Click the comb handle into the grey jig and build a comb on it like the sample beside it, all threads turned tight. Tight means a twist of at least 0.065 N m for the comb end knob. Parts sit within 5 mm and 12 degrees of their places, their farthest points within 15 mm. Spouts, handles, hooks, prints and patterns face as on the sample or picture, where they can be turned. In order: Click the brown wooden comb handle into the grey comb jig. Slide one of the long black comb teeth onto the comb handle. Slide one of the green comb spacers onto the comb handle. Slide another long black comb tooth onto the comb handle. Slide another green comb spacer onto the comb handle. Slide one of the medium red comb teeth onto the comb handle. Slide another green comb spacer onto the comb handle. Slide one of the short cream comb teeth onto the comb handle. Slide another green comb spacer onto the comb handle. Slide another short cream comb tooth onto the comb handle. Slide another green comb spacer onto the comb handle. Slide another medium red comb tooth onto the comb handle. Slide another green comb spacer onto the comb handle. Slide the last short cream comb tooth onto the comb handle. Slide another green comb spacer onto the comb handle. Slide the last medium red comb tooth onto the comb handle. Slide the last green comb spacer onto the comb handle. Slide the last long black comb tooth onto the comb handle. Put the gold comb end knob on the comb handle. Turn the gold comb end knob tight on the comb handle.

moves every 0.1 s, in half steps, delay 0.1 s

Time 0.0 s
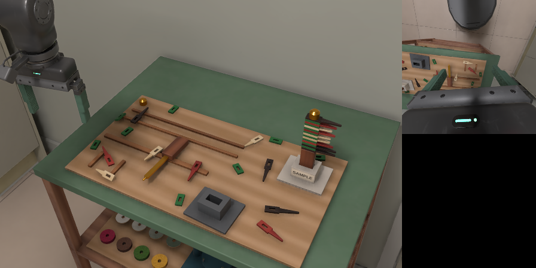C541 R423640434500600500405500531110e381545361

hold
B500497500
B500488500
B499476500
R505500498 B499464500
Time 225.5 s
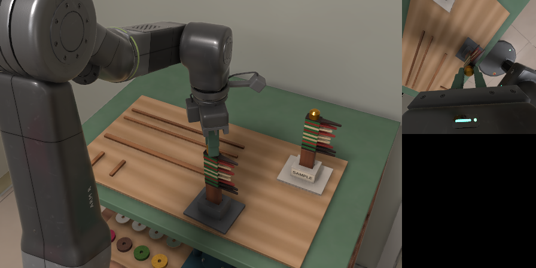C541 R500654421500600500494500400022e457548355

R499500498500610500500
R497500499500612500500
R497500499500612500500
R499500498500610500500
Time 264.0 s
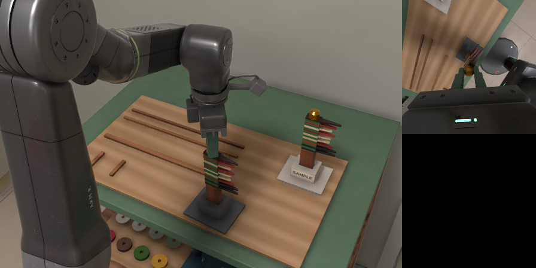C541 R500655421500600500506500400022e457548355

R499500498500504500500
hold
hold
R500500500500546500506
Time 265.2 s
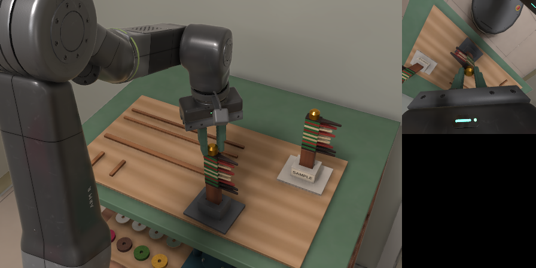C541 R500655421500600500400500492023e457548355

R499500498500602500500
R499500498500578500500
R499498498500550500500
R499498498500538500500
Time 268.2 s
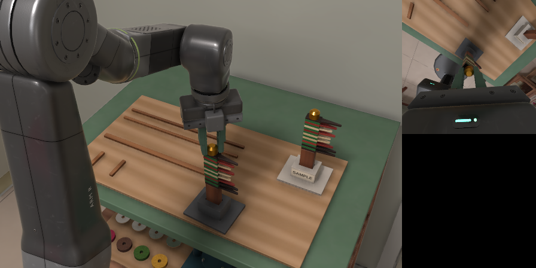C541 R500655421500600500599500514022e457548355

hold
R500498500500502500500
hold
R499500498500502500510
R499500498502502499507
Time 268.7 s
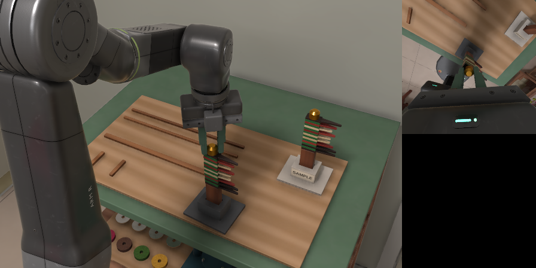C541 R500655421500600500599500511022e457548355

hold
hold
hold
hold
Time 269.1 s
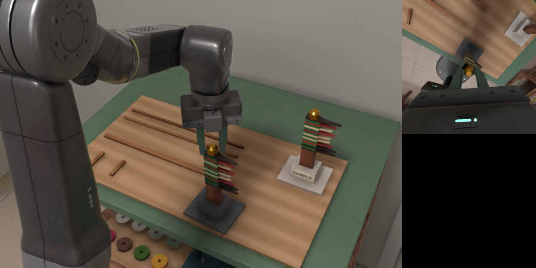C541 R500655421500600501599500510029e457548355

R500498500500492500500
R499498498500452500500
R499498498500408500500
R499498498500390500500
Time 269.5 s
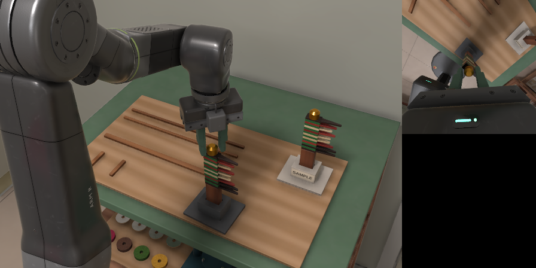C541 R500655421500600500589500545029e457548355

R499498498500388500500
R499498498500386500500
R500500500500386500500
R500500500500386500500
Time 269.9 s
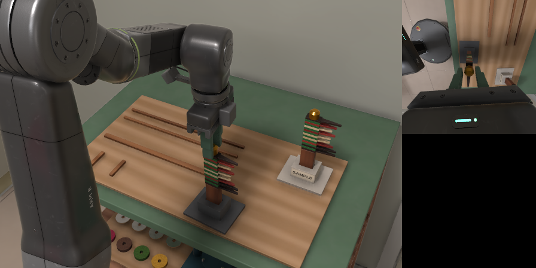C541 R500655421500600500524500597029e457548355

R499498498500386500500
R499498498500386500500
R499500498500388500500
R499500498500388500500
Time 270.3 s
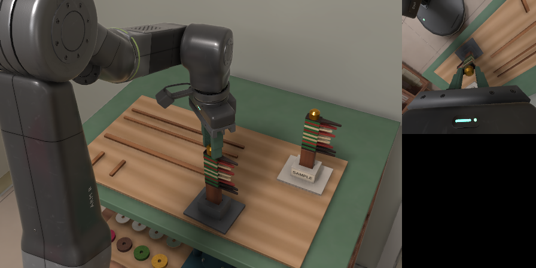C541 R500655421500600500441500581029e457548355

R499498498500386500500
R497498499500386500500
R498500501500386500500
R499500498500386500500
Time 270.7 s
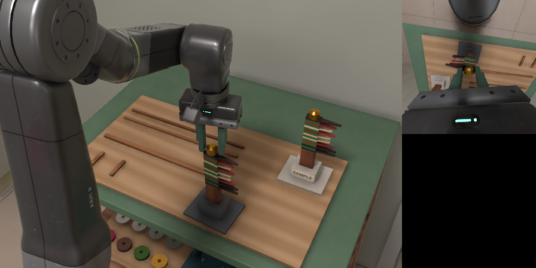C541 R500655421500600500400500507029e457548355

R499500498500386500500
R499498498500386500500
R500498500500386500500
R500498500500388500500
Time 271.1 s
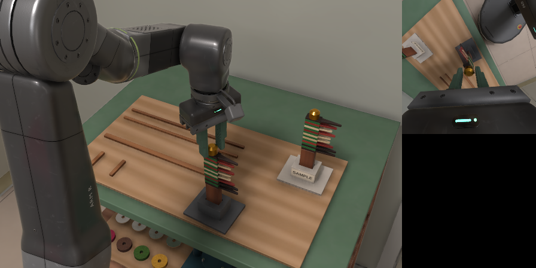C541 R500655421500600499430500428029e457548355

R499500498500388500500
R499500498500386500500
R499500498500386500500
R499498498500386500500
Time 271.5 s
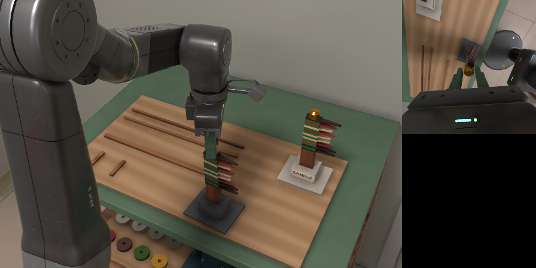C541 R500655421500600499509499400029e457548355

R499498498501386502500
R499500498501386502500
R500500500502396499496
R500498500502436499500
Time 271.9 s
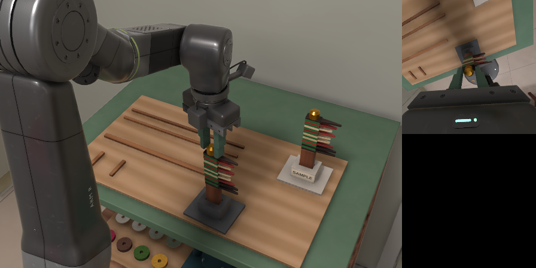C541 R500655421500600500580500441029e457548355

R499498498500478500500
R499500498500496500500
hold
R499500498500500500496
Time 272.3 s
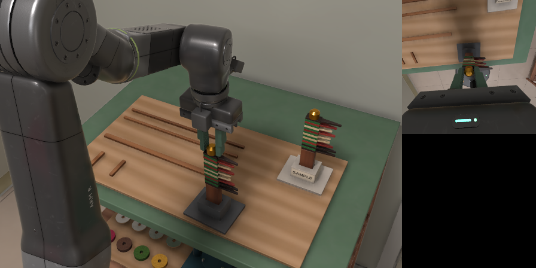C541 R500655421500600500586500449025e457548355

hold
R499498498500500500496
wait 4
R499498498500546500500
R499498498500594500500
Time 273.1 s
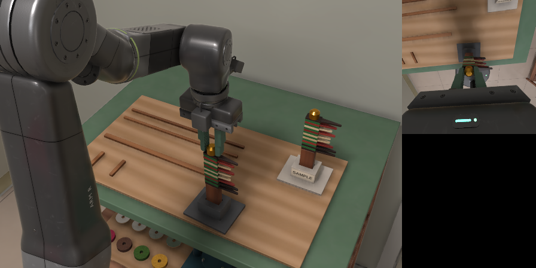C541 R500655421500600500578500438023e457548355

R500500500500610500500
R500500500500604500500
R499500498500578500500
R499500498500552500500
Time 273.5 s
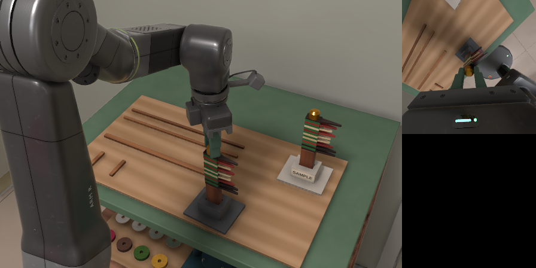C541 R500655421500600500517500401023e457548355

R499500498500540500500
R499500498500536500500
R499500498500536500500
R499498498500542500500
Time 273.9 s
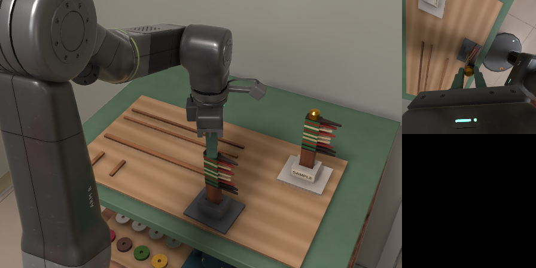C541 R500655421500600500484500401023e457548355

R499498498500568500500
R499500498500486500500
hold
hold
